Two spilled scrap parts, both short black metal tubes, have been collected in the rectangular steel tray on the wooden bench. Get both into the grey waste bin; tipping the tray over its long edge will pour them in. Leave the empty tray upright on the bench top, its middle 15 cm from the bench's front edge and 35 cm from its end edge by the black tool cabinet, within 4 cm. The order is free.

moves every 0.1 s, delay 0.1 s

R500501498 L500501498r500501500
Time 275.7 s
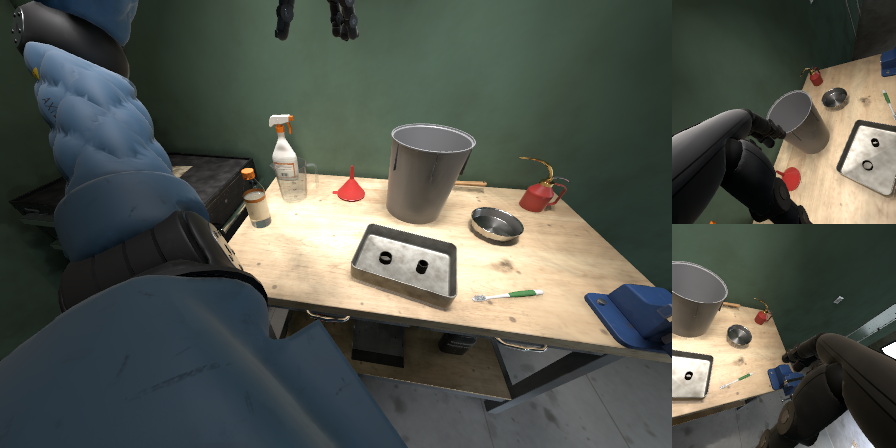C541 R558491286500600500581500559096t517487622i529606624m506607625r482607621e576482214 L494500362500600500419500441096t517513622i529394623m506393625r482393621e421506336

L503506498500499500500t500495502i499506501m500506500r501506500
L509516499501498500500t500489502i499511501m500512500r501512500
L514524499501496500500i499511501m500512500r501512500
L517528500500495500500t500489500i499512500m500512500r501512500
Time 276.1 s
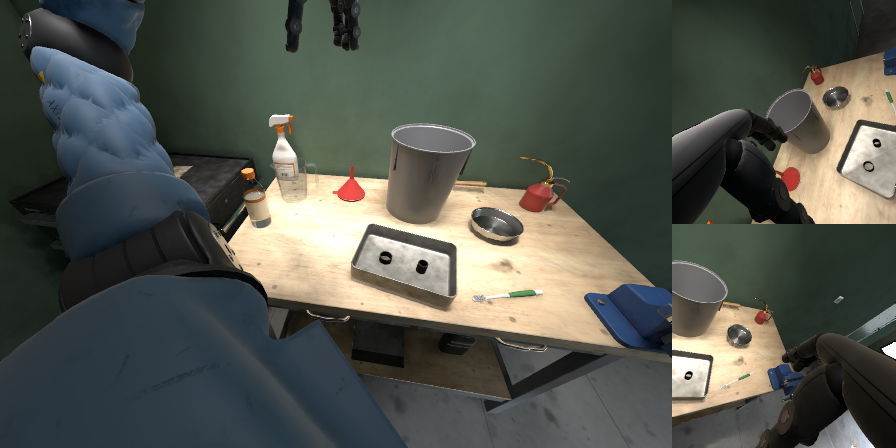C541 R558491286500600500581500559096t517487622i529606624m506607625r482607621e576482214 L497504362500600500421500439086t517505624i528403625m506402625r483402621e421508337

L519531500500495500500t500490500i499512500m500512500r501512500
L521535500500495500500t500490500i499511500m500512500r501512500
L523540500500494500500t500489500i499511500m500512500r501512500
L525543501500493499500t500490500i499512500m500512500r501512500
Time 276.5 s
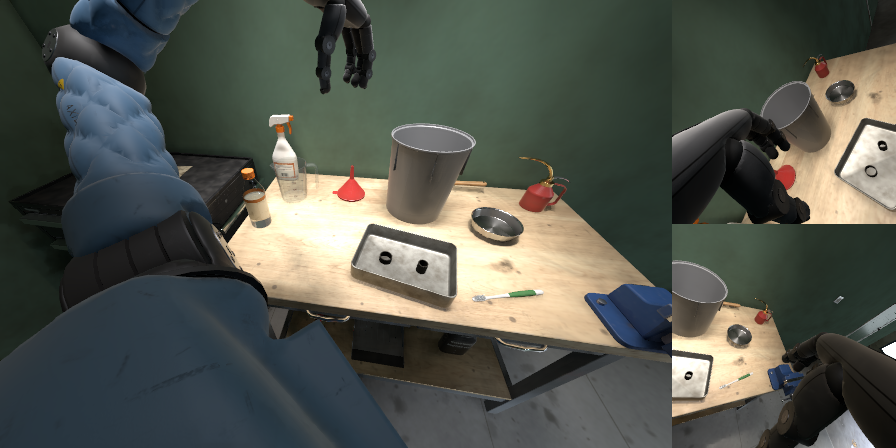C541 R558491286500600500581500559096t517487622i529606624m506607625r482607621e576482214 L506518363500600500426500433059t517493624i527417625m506417625r484417621e422511339

L527544501500493499500t500491500i499512500m500512500r501511500
L527544500500493500500t500491500i499506500m500505500r500505500
L527544500501493500500t500491500i500504500m500504500r500504500
L527544501501493499500t500494499i500506499m500503499e517492506
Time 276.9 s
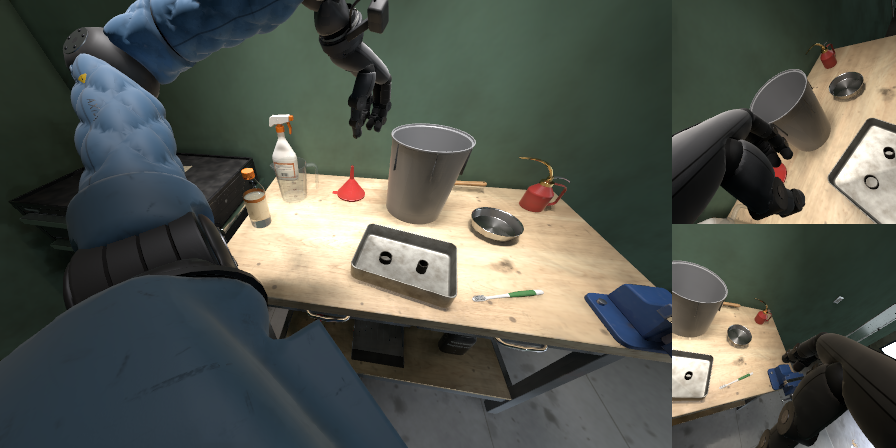C541 R558491286500600500581500559096t517487622i529606624m506607625r482607621e576482214 L518537364499600500434499425036t517481624i526429625m506428625r485428621e425512342

L527544501500493499500t500499500i500501500m500502500e522491507
L527545501500493499500t500497500i500501500m500501500
L527545501500493500500t501488497i500505498m500503499
L527544501501492500500t500498500i500499500m500501500
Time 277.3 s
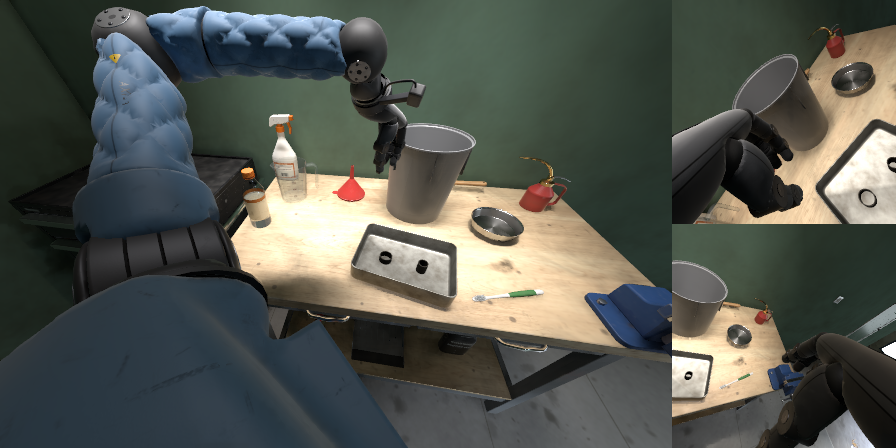C541 R558491286500600500581500559096t517487622i529606624m506607625r482607621e576482214 L530557365500600500442499419028t517476624i525432625m506431624r485430621e435507345

L527544501501492499500m500499500
L527544501500493499500
L527542502500493499500
L525539501501493499500
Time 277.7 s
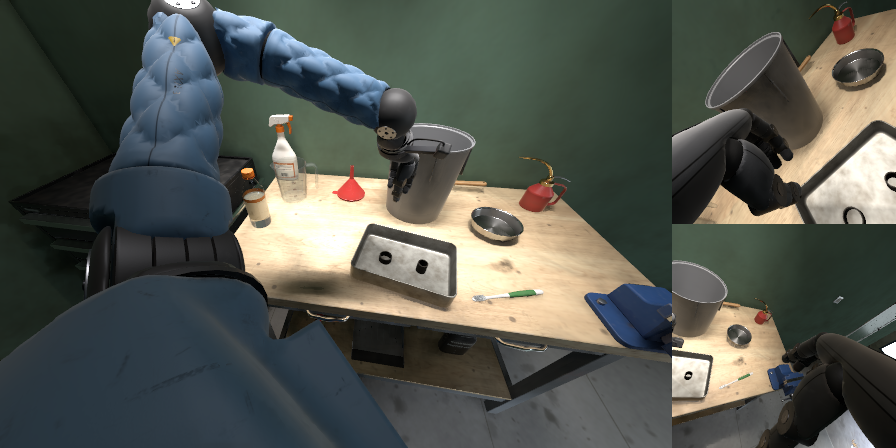C541 R558491286500600500581500559096t517487622i529606624m506607625r482607621e576482214 L540574366499600499450499413027t517475624i526431625m506431624r485430621e452503347

L522536500501494499500t500501500
L520531501501495499500
L518527501500496499500
L516525500500496499500e525515505
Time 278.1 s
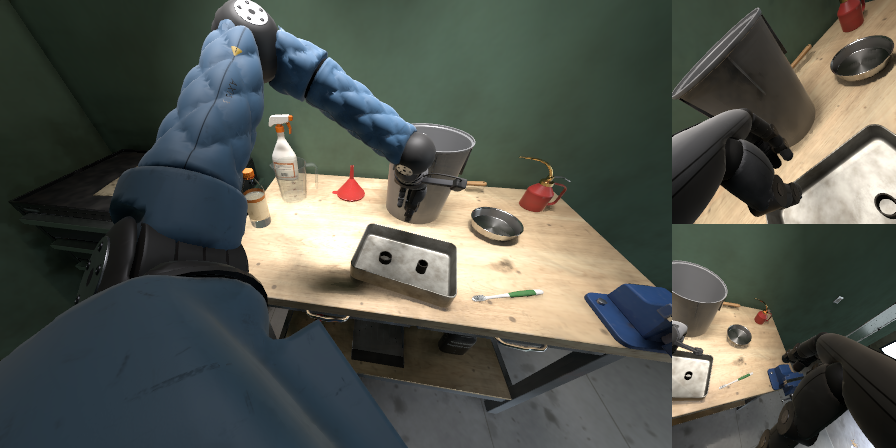C541 R557491286500600500581500559096t517487622i529606624m506607625r482607621e576482214 L551591367500600500459500409028t517476624i526431625m506430624r485430621e470505350

L510517499e515514505
L504508499501499500500e506506502
hold
hold
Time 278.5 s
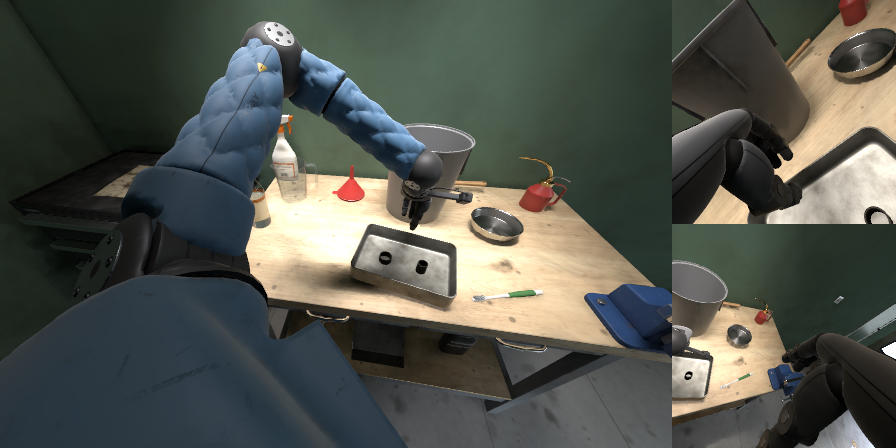C541 R557491286500600500581500559096t517487622i529606624m506607625r482607621e576482214 L554598367500600500462500407029t517476624i526431625m506430624r485430621e477510351

L499499498
hold
L500503501
L503514509
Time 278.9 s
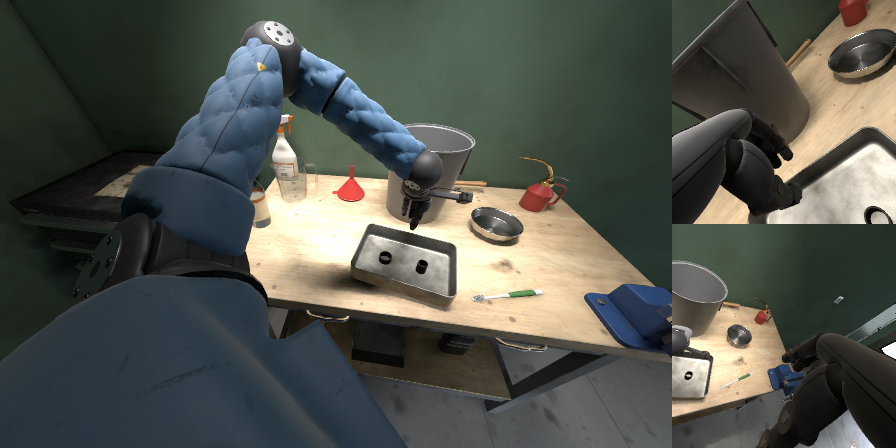C541 R557491286500600500581500559096t517487622i529606624m506607625r482607621e576482214 L554597367500600500462500407029t517476624i526431625m506430624r485430621e477510351

L506525516
L506532516
L505534513
L502532506
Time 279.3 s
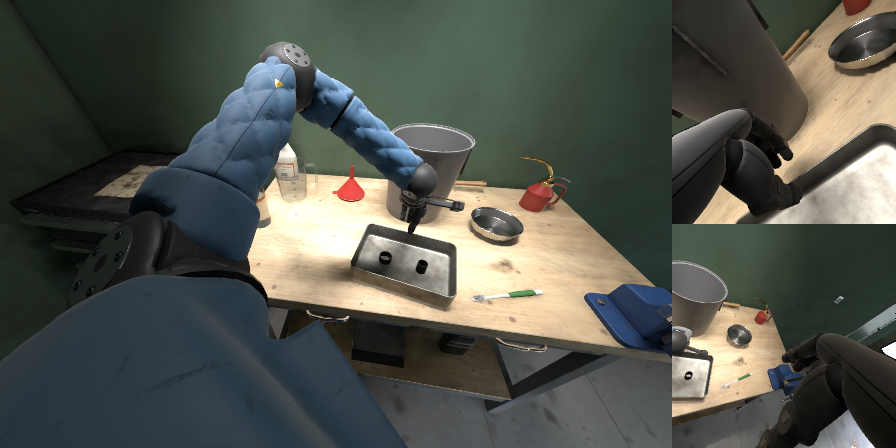C541 R557491286500600500581500559096t517487622i529606624m506607625r482607621e576482214 L556608374499600500462500407029t517476624i526431625m506430624r485430621e481516353

L501528501
L500524499
L500520499
L500511498
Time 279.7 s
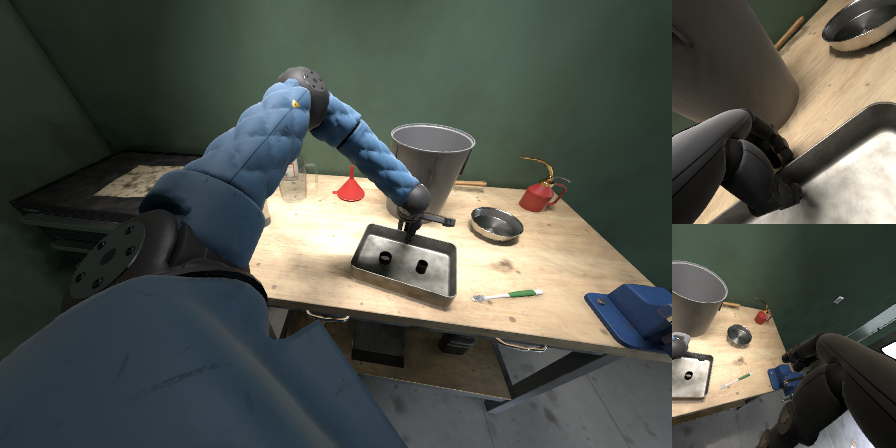C541 R557491286500600500581500559096t517487622i529606624m506607625r482607621e576482214 L557620375500600500462500407029t517476624i526431625m506430624r485430621e486523354

L500503498
hold
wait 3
L499500498
L499500497
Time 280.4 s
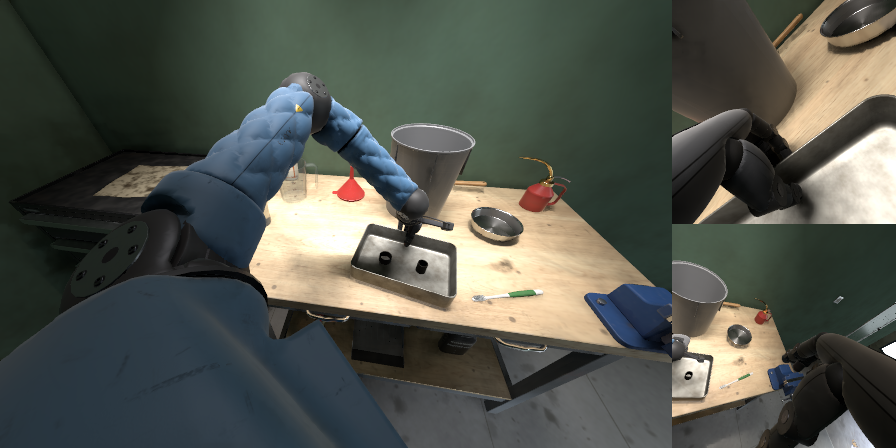C541 R557491286500600500581500559096t517487622i529606624m506607625r482607621e576482214 L557622375500600500462500407029t517476624i526431625m506430624r485430621e487525354

hold
hold
Lt500499500i500501500m500502500r500501500
Lt501490500i499506500m500507500r501508500
Li499512496m500512495r501511497
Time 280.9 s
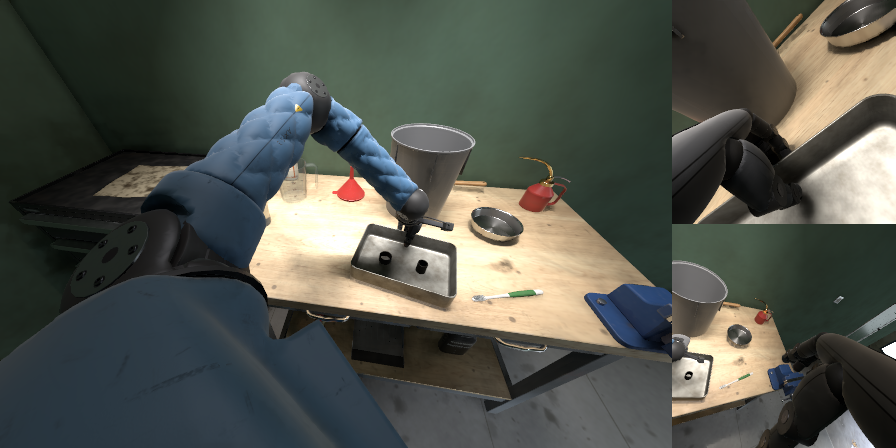C541 R557491286500600500581500559096t517487622i529606624m506607625r482607621e576482214 L557622375500600500462500407029t517476624i526431625m506430624r485430621e487525354

Lt501492500i499512496m500512495r501512496
Li499512496m500512494r501511495
Li499512495m500510496r501510497
Lt501498499i499511494m500509495r501509497
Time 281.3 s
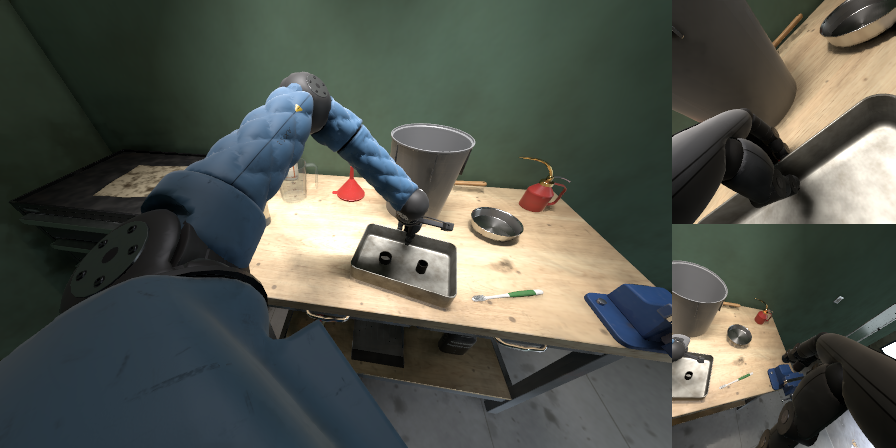C541 R557491286500600500581500559096t517487622i529606624m506607625r482607621e576482214 L557622375500600500462500407005t518467624i524445621m506445619r487444617e487525354

Lt501497500i499511494m500509496
Lt501496499i499511493m500509494r500504498
Lt501493498i499510493m500509494r500505498
Lt502489497i499510493m500509493r500502499
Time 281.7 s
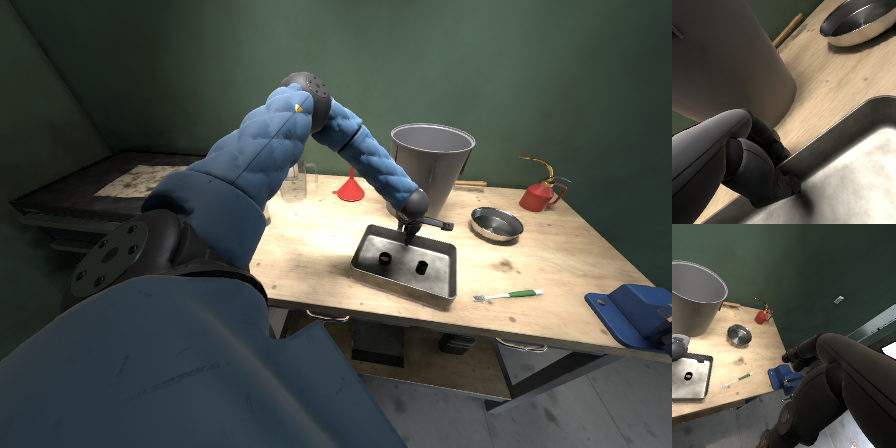C541 R557491286500600500581500559096t517487622i529606624m506607625r482607621e576482214 L557622375500600500462500407000t518470625i524454616m506454615r487453614e487525354

Lt502484496i499510493m500509493
Lt503479494i499510492r500498501
L500499499t504475493
L500491499
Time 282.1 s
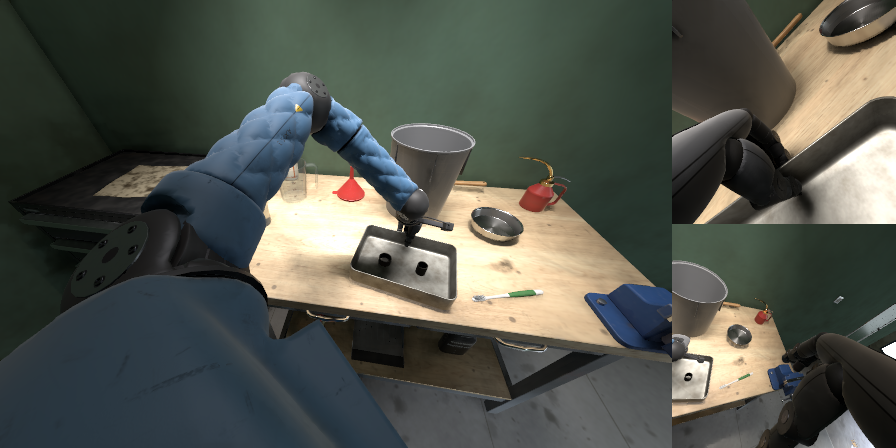C541 R557491286500600500581500559096t517487622i529606624m506607625r482607621e576482214 L557622375500600500462500407000t518471625i523457614m506456613r487454614e487525354

L500481499
L500473499t501491498m500499500
L499470499501501500500t501488497
L499465499t502486496
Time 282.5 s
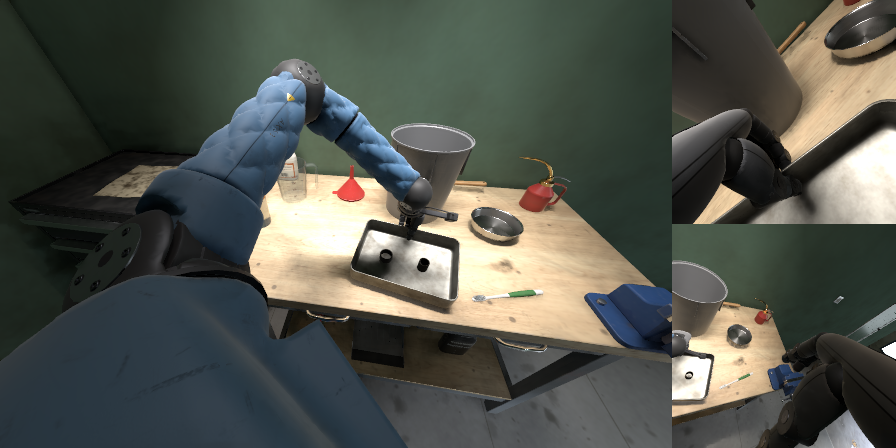C541 R557491286500600500581500559096t517487622i529606624m506607625r482607621e576482214 L557613375500600500462500408000t518471625i523458613m506456613r487453614e485521353

L499460500501501499500t503482494
L500453499502502499500t503478493m500501500
L499447499502503499500t504476492m500504499
L499445499502503499500
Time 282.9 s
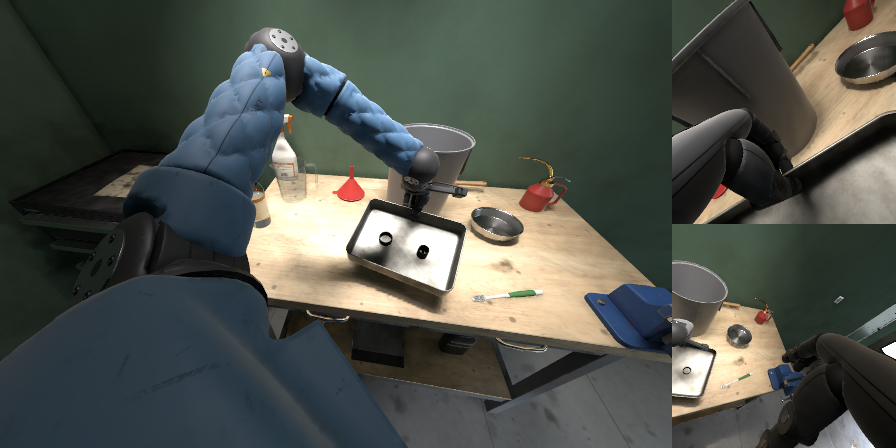C541 R557491286500600500581500559096t517487622i529606624m506607625r482607621e576482214 L557595375502600503459504409000t518470624i523457613m506454614r487453615e478512352

L499446500503503499500
L500447501503503499500
L500446502503504499500
L500446505503504499500
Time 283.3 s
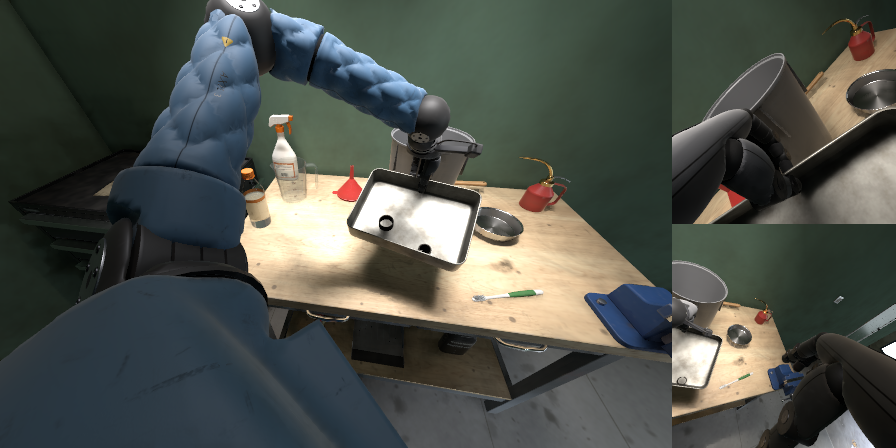C541 R557491286500600500581500559096t517487622i529606624m506607625r482607621e576482214 L557571377505599509455510411000t519470624i523457613m506454615r487453615e469502348

L501447508504503498500
L504449513505502497500
L506452517506502497500
L509454522507502496500
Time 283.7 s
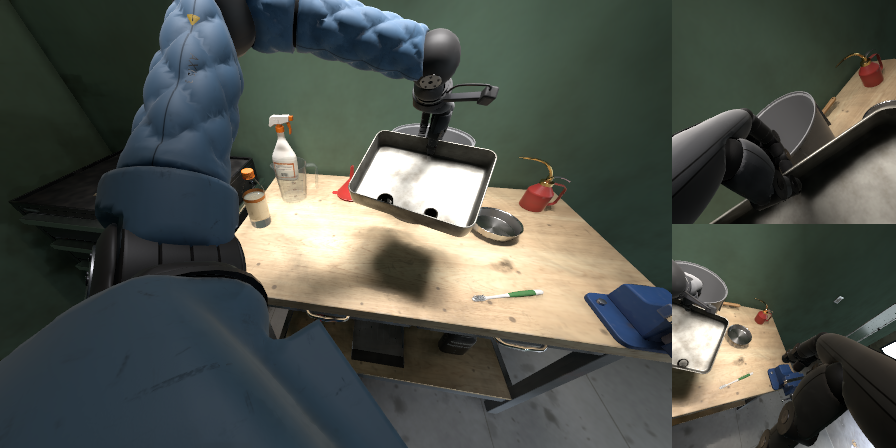C541 R557491286500600500581500559096t517487622i529606624m506607625r482607621e576482214 L558549382510598517452519415000t519469624i523457614m506455615r487453615e464497344

L510456526507502496500
L510458528508502496500
L510459529509501495500e511502501
L511459529509501494500e512508505
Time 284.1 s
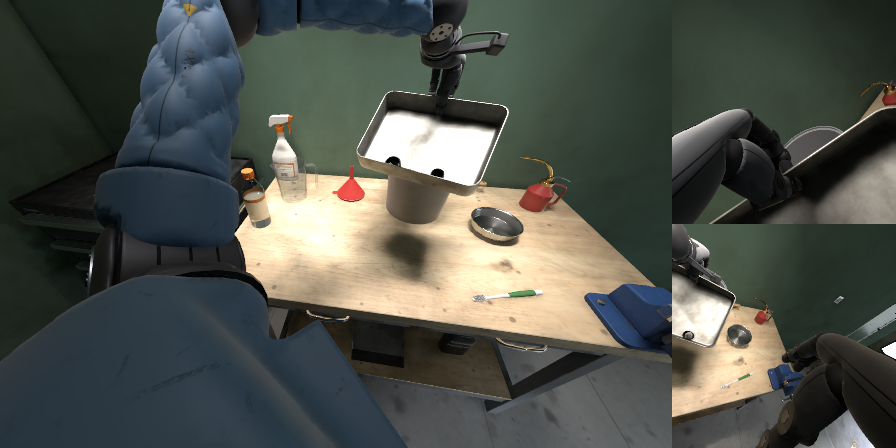C541 R557491286500600500581500559096t517487622i529606624m506607625r482607621e576482214 L563530395517594528451533419000t519469624i523457613m506455615r487453615e465494343

L510460529509501494500e514507504
L509463527511501493500
L508466524512501492500
L506472519512501493500
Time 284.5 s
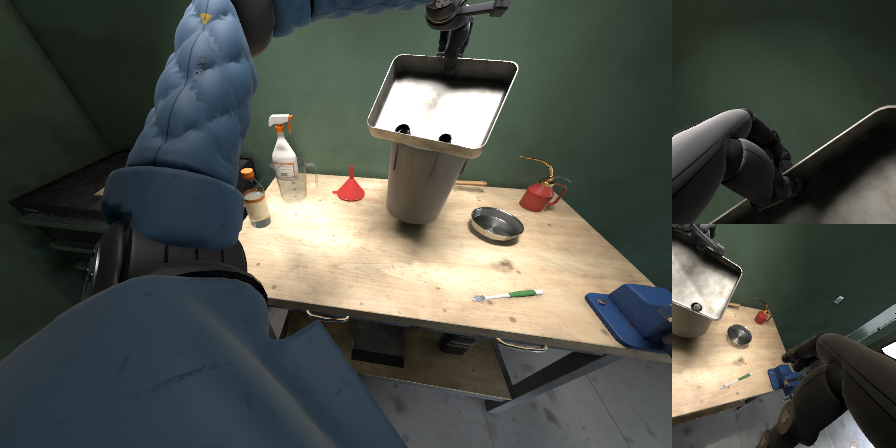C541 R557491286500600500581500559096t517487622i529606624m506607625r482607621e576482214 L568513409526587542454550427000t519469624i523457613m506455615r487453615e469496344

L504479514511500493500
L503485510510500493500
L502488507509500494500
hold
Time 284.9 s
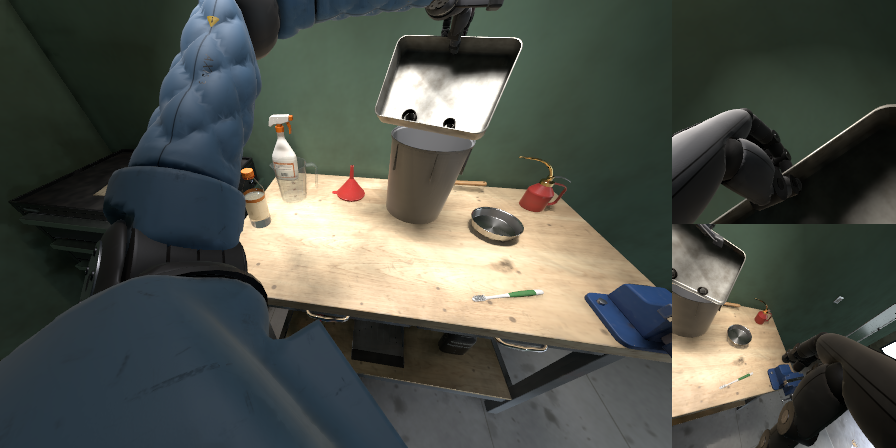C541 R557491286500600500581500559096t517487622i529606624m506607625r482607621e576482214 L570504416535575556460566436000t519469624i523457613m506455615r487453615e471497344

L499498499
hold
hold
hold
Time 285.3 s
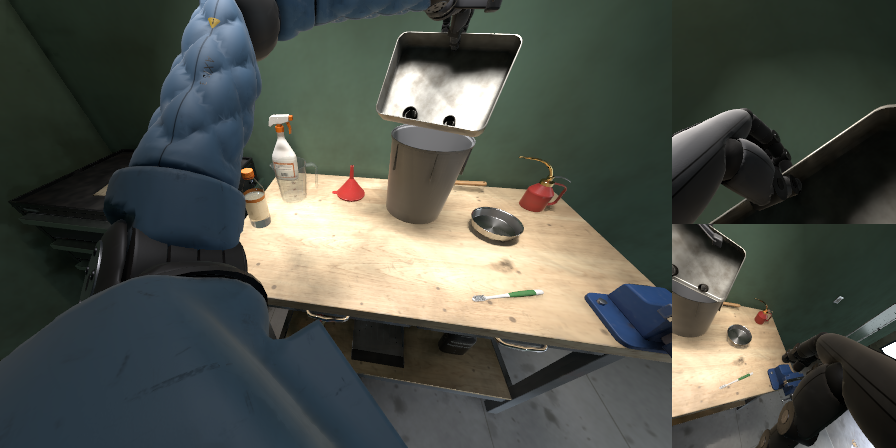C541 R557491286500600500581500559096t517487622i529606624m506607625r482607621e576482214 L570503417536573558461568438000t519469624i523457613m506455615r487453615e471497345

hold
L499500496
hold
R499501497
hold
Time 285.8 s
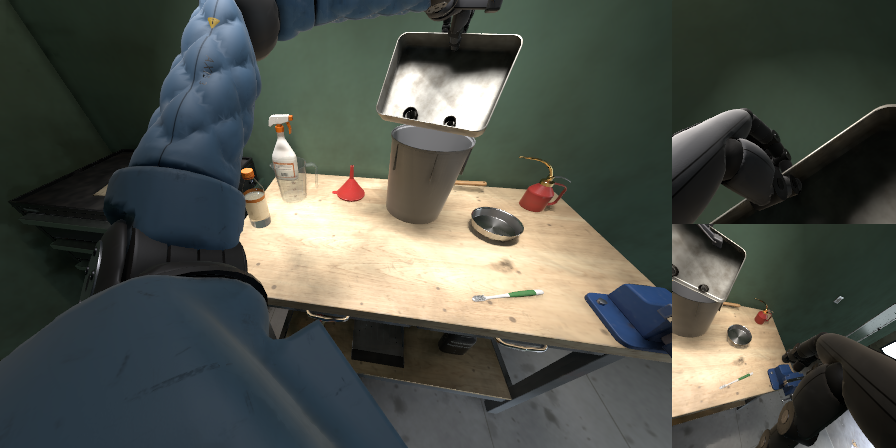C541 R557491286500600500581500559096t517487622i529606624m506607625r482607621e576482214 L570503417536573558461568438000t519469624i523457613m506455615r487453615e471497345

hold
hold
L500497499503500498500
L500495500507500496500
L501495500510500494500
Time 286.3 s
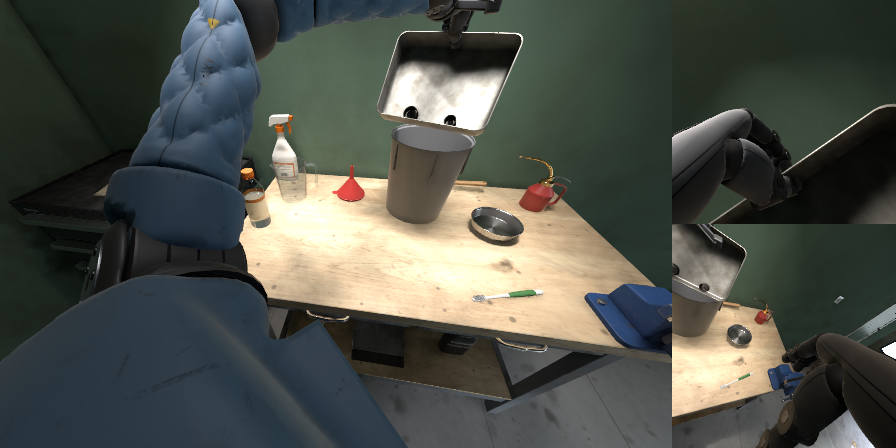C541 R557491286500600500581500559096t517487622i529606624m506607625r482607621e576482214 L571502418538570560463571441000t519469624i523457613m506455615r487453615e470498345

L501494501511500493500
L501494501512500492500
L501494500513500492500
L501496498514501491500
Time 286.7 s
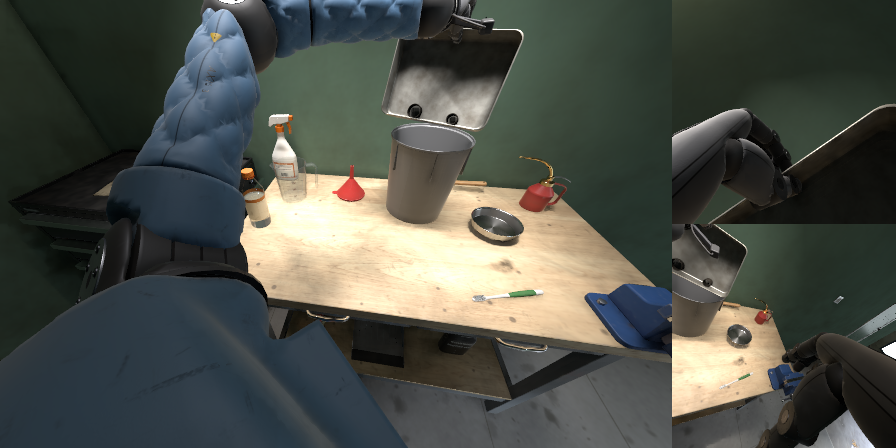C541 R557491286500600500581500559096t517487622i529606624m506607625r482607621e576482214 L571499420545554571472584455000t519469624i523457613m506455615r487453615e469502347

L500497497515500490500
L498498497515500490500
L498499496516500491500
L497500495516500491500
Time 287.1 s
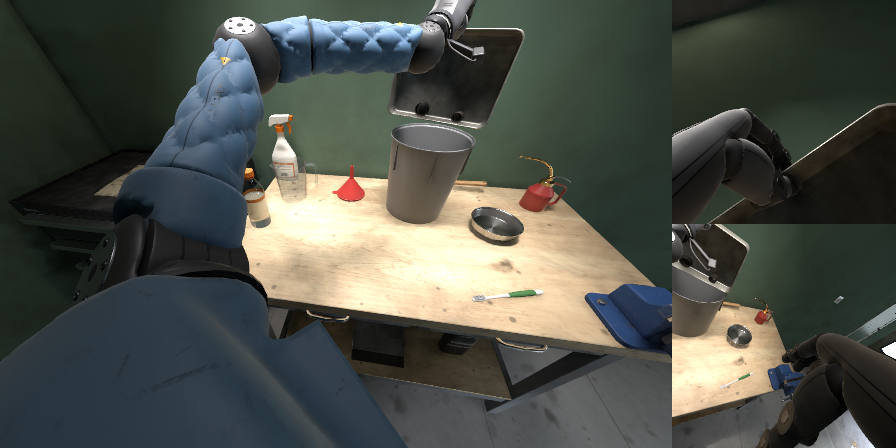C541 R557491286500600500581500559096t517487622i529606624m506607625r482607621e576482214 L571497420551530581485596475000t519469624i523457613m506455615r487453615e468509352

L497502493515500491500
L496502492515500490500
L496503491516500490500e510510503
L495503490516500490500e512506501
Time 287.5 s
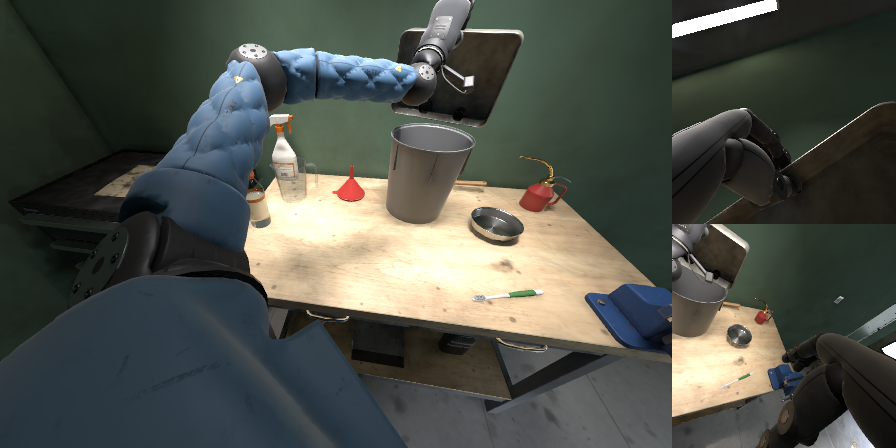C541 R557491286500600500581500559096t517487622i529606624m506607625r482607621e576482214 L570498418553503585499600497000t519469624i523457613m506455615r487453615e469516354

L494503488516501490500e513506501
L493504487516501490500e512510502
L492505486515500491500
L491504485515499491500
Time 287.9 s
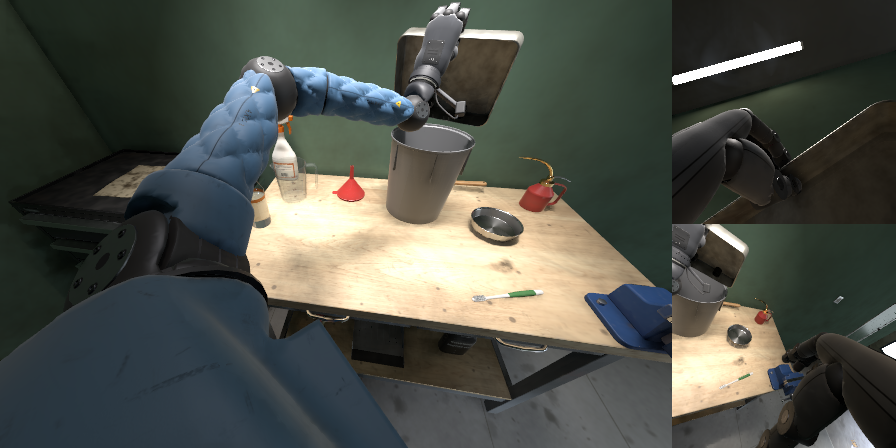C541 R557491286500600500581500559096t517487622i529606624m506607625r482607621e576482214 L568499413552476582513597521000t519470624i523457613m506455615r487453615e473520355

L491504484514500491500
L492504485513500491500
L492504486512500492500
L493503487510500494500t500493499m500502497
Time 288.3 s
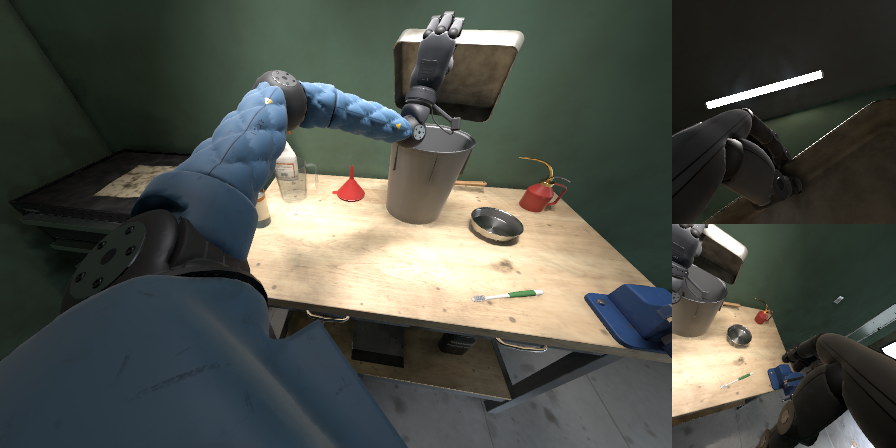C541 R557491286500600500581500559096t517487622i529606624m506607625r482607621e576482214 L564500407547453575525589539000t519470624i523457614m506455615r487453615e476525356

L494502489509500495500t501490498m500503496
L496501493506500496500t501487498m500503495
Lt502482497m500503497
Lt503479496
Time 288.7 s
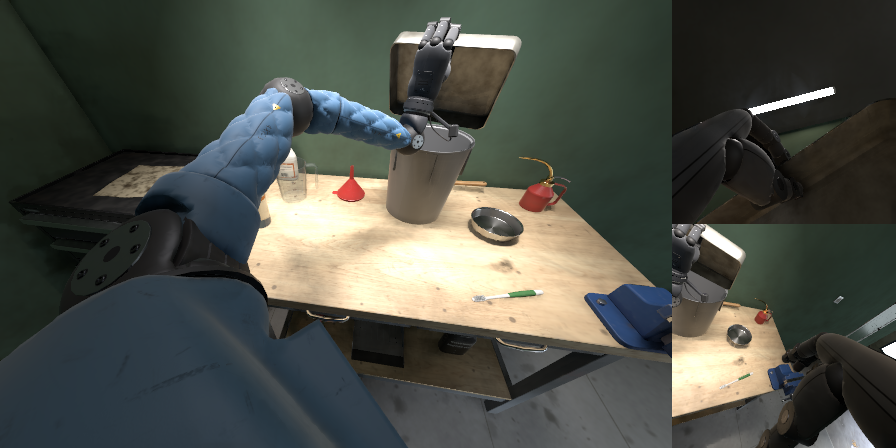C541 R557491286500600500581500559096t517487622i529606624m506607625r482607621e576482214 L562501404544444570530583548000t518474625i523458613m506456613r487453615e479527356

Lt504475494m500504499
hold
hold
L500499498501500499500
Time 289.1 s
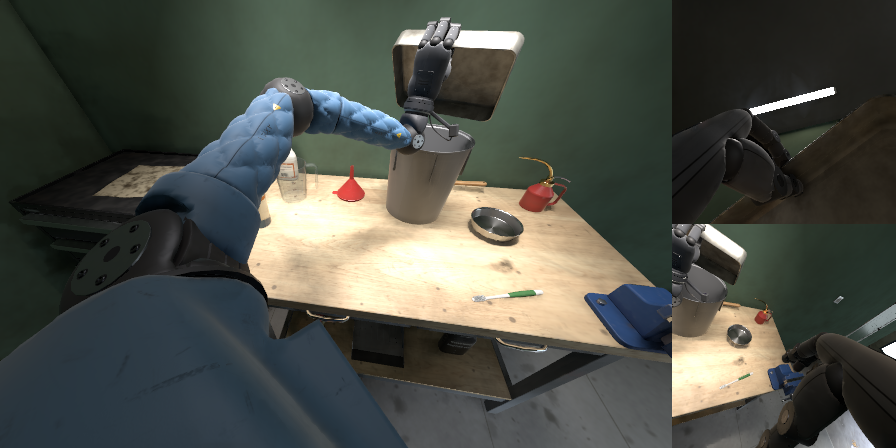C541 R557491286500600500581500559096t517487622i529606624m506607625r482607621e576482214 L562501404544443570530582548000t519471626i523458613m506457613r487453615e479527356

hold
hold
hold
L499497498497500502500
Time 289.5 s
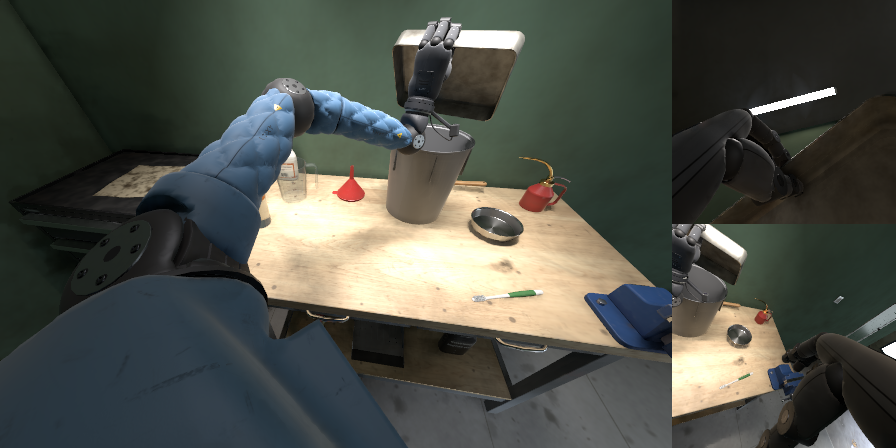C541 R557491286500600500581500559096t517487622i529606624m506607625r482607621e576482214 L562501404544443569531582548000t519471626i523457613m506457613r487453615e479527356

L499494498493500505500
L498492498490500507500e484485499
L498493499489500508500e485481497
L498493499488500508500
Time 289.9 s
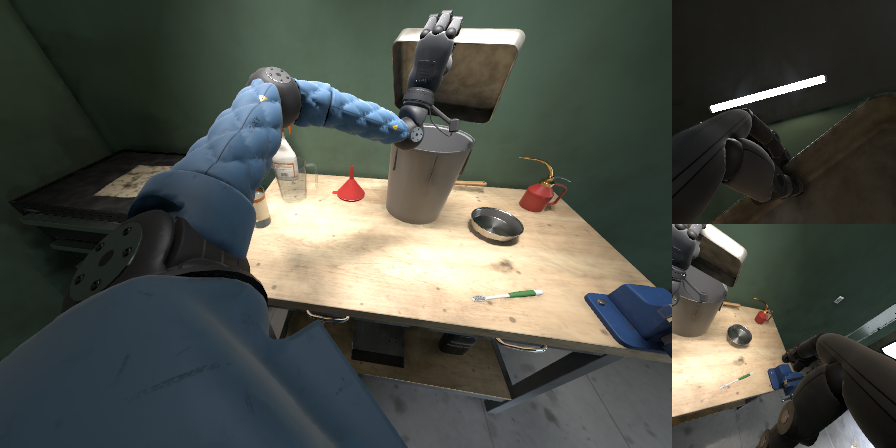C541 R557491286500600500581500559096t517487622i529606624m506607625r482607621e576482214 L562499404548456576524590537000t519471626i523458613m506457613r487453615e474523356

L499492499487499509500
L498492499485499509500
L498492499485500509500
L497492498485500510500
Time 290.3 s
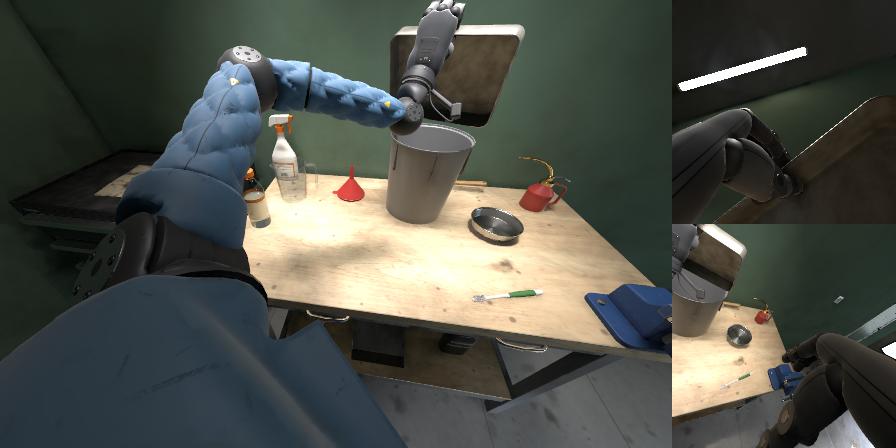C541 R557491286500600500581500559096t517487622i529606624m506607625r482607621e576482214 L561497405552480583511598516000t519471626i523458613m506457613r487453615e465517355

L496493497485500510500
L495496495485500509500
L493499493485499509500
L491501490485498510500
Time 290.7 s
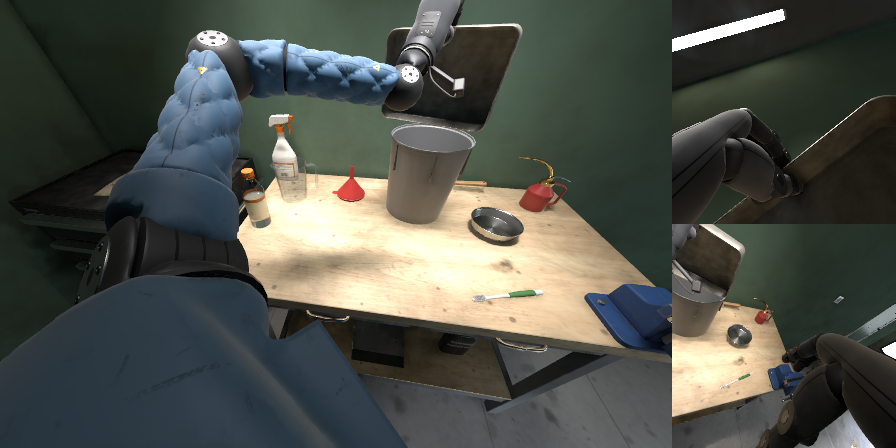C541 R557491286500600500581500559096t517487622i529606624m506607625r482607621e576482214 L560496405553508585496600493000t519471626i523458613m506457613r487453615e457513353

L489504488484498510500
L487507487484498509500
L487510486484498509500t500492496m500499500
L486515485484497510500m500499501
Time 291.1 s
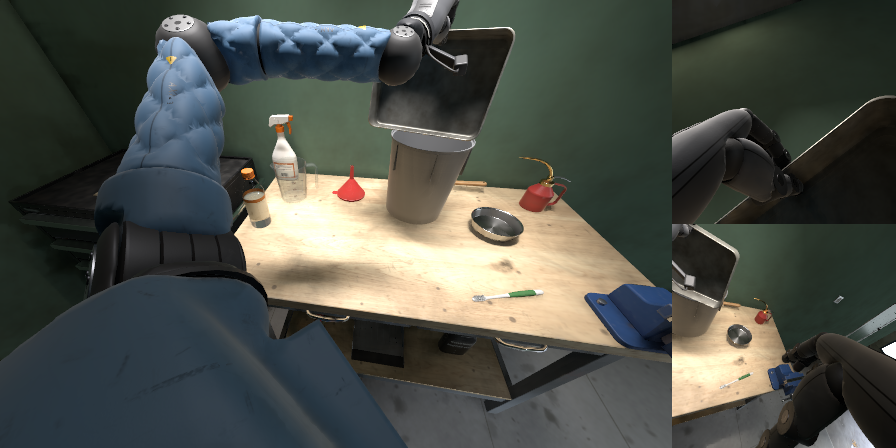C541 R557491286500600500581500559096t517487622i529606624m506607625r482607621e576482214 L556499401548532582484595472000t519471626i523458613m506457613r487453615e450509350

L485519484484497510500t500491495m500498501
L483525482484496509500t502484494m500499501
L483531480484496508500t503478493
L482538479484496508500t504477493m500501500
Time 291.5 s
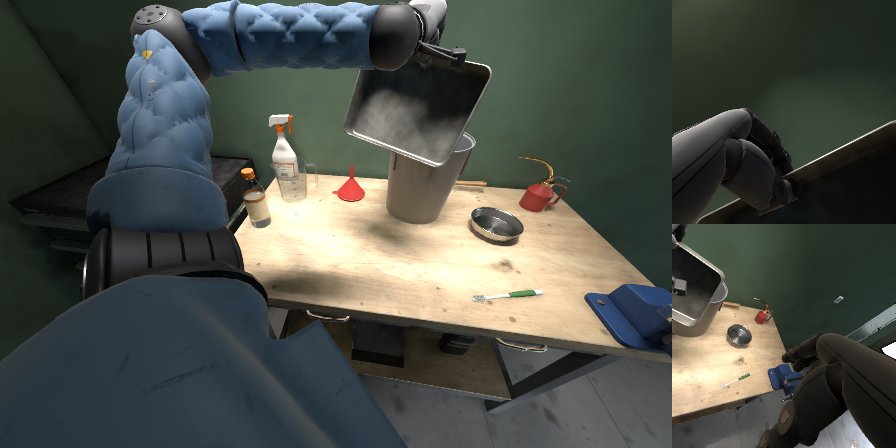C541 R557491286500600500581500559096t517487622i529606624m506607625r482607621e576482214 L548510394537560571473580447000t518473624i523461611m506455614r487453615e445507348

L481542480484495508500
L481544481484495508500
L481545482485495507500m500501499
L480546486485495507500m500502498
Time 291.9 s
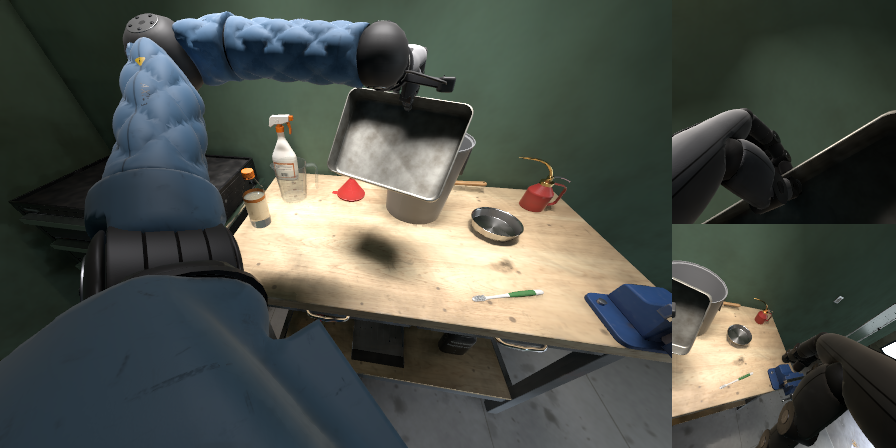C541 R557491286500600500581500559096t517487622i529606624m506607625r482607621e576482214 L540530385525578557469562428000t519472624i523459611m506455614r487453615e441509348

L479546490485495506500m500503497
L478546494486495505500m500504496
L476547497487495505500
L476547499488495505500m500505496
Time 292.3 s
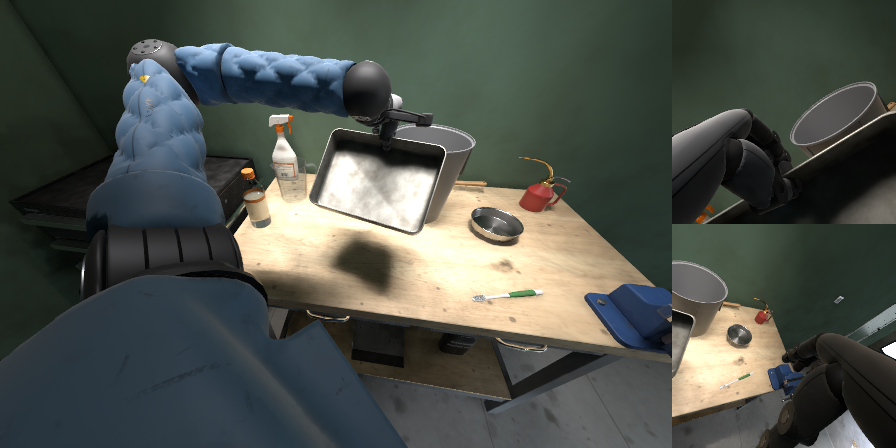C541 R557491286500600500581500559096t517487622i529606624m506607625r482607621e576482214 L530551381515590541470543415000t519472624i523459611m506456613r487453615e437515349

L476546501488495505500
L475546502488495504500
L475546503488495503500
L476547503488495503500
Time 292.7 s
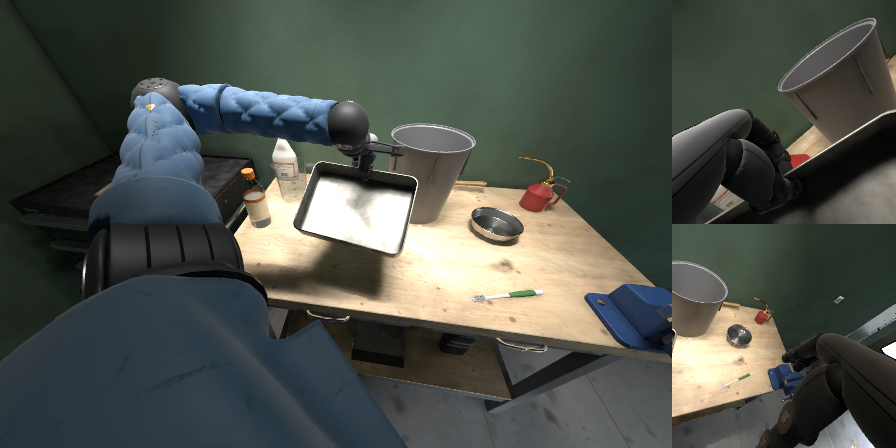C541 R557491286500600500581500559096t517487622i529606624m506607625r482607621e576482214 L519572382507597525475526407000t519472624i523459611m506456613r487453615e431526350

L476547503488495503500
L478548503489495503500
L480548502490496502500
L484546501492497502500
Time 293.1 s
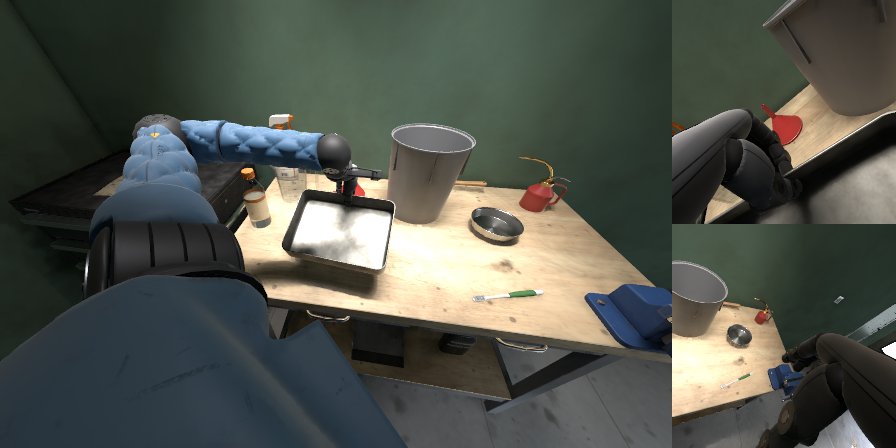C541 R558491286500600500581500559096t517487622i529606624m506607625r482607621e576482214 L509593383502600509481509402000t519472624i523459612m506456613r487453615e425539349

L489543501495498501500
L493537500496499501500
L496531499497499501500
L498525499m500500501e511490507
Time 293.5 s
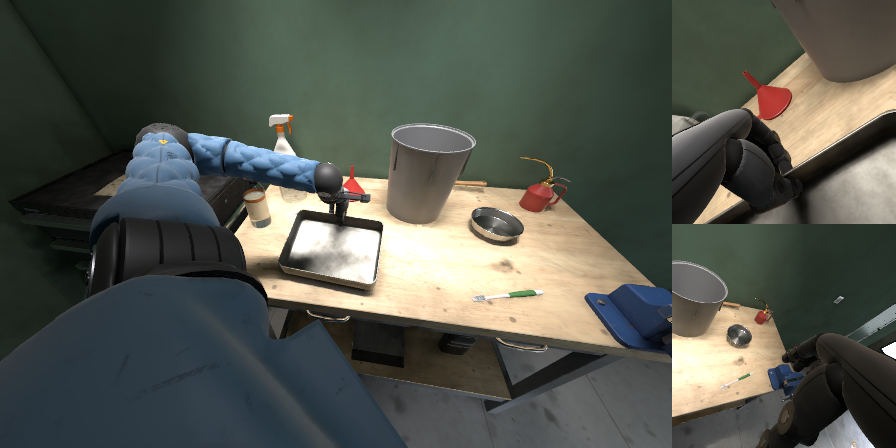C541 R558491286500600500581500559096t517487622i529606624m506607625r482607621e576482214 L504611384500600502484502401000t519472624i523459612m506456613r487453615e424543349

L498522498m500500502e510494505
L499519498e508495505
L499515498m500502501
L499508498500500500500m500503499
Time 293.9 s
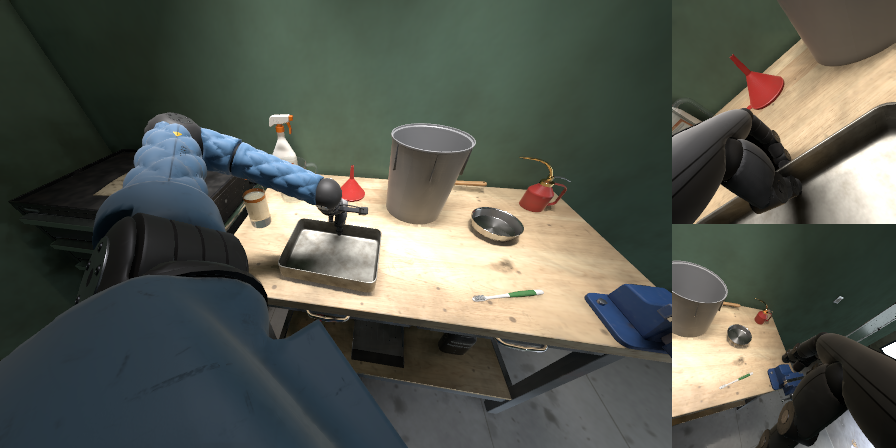C541 R557491286500600500581500559096t517487622i529606624m506607625r482607621e576482214 L504620384500600501484501401000t519471624i523458612m506455615r487453615e429539351

L500502499m500504497
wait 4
L500500499
L500500500
hold
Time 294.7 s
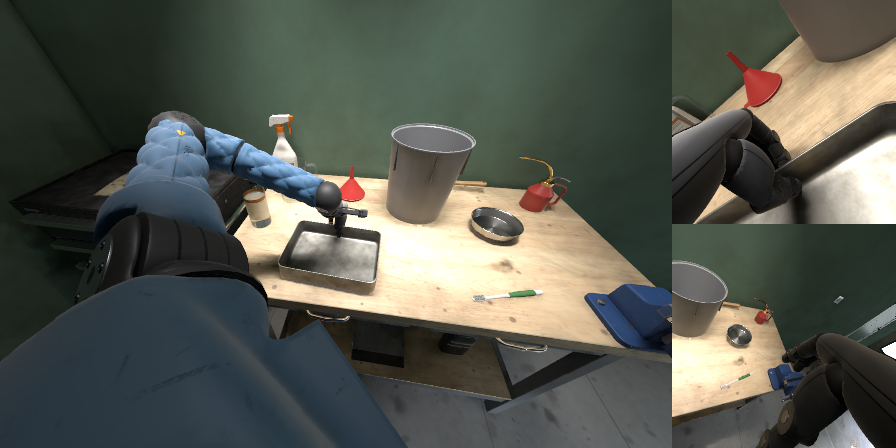C541 R558491286500600500581500559096t517487622i529606624m506607625r482607621e576482214 L504622384500600500484500401000t519471624i523458613m506456615r487453615e430539352

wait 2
L500500498500500500500t502489497i500504497m500500499
Lt499500500i500501500m500501500
L500499498t500501500i500499500m500499500r500499500
L500498497t500501500i500499500m500499500r500498500
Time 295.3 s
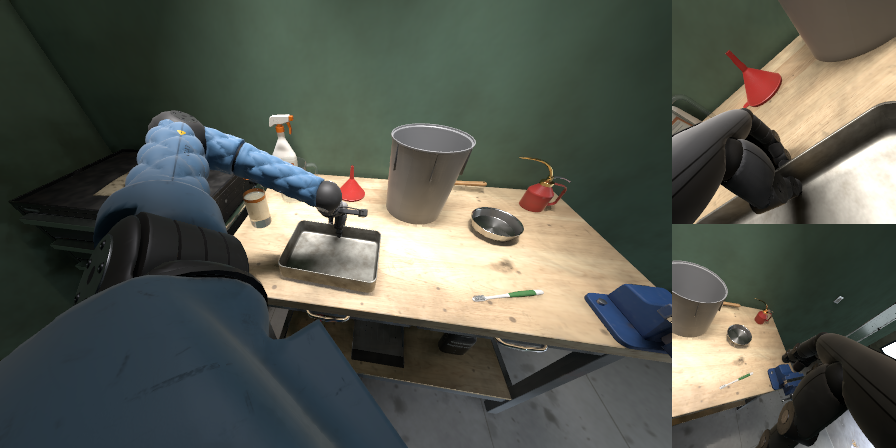C541 R558491286500600500581500559096t517487622i529606624m506607625r482607621e576482214 L504622384500600500484500401000t519472624i523457613m506455615r487453615e430539352

L500497497t501501500i500498500m500498500r500497500
L500495497t500503500i500497501m500496501r500495501
L500486497t499507500i502481508m500486505r499483504
L499475496t498511500i503470510m500480507r498478505
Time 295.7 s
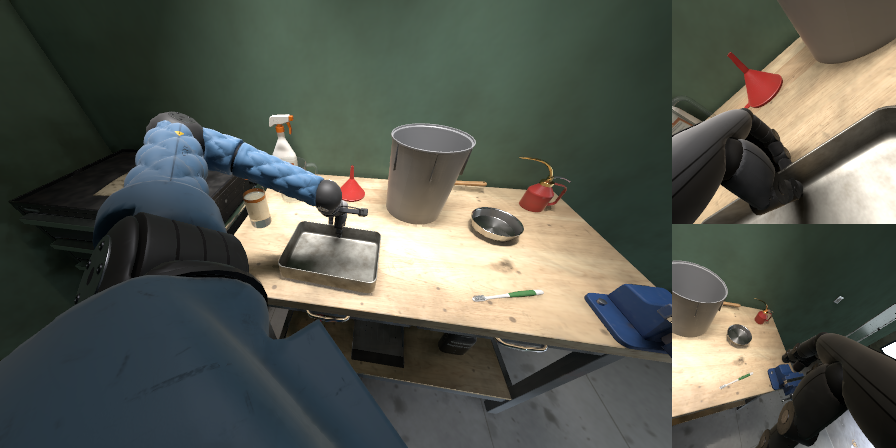C541 R558491286500600500581500559096t517487622i529606624m506607625r482607621e576482214 L504620384500600500484500401004t519474624i524454614m506453616r487450615e429539351

L499468494t498514500i502473508m500471507r498475505
L499464492501500500500t499515499i502474503m500472504r498476503
L498462486503500500500t499511500i502482502m500480502r498483501
L497460481504500500500i501489501m500489501r499490500
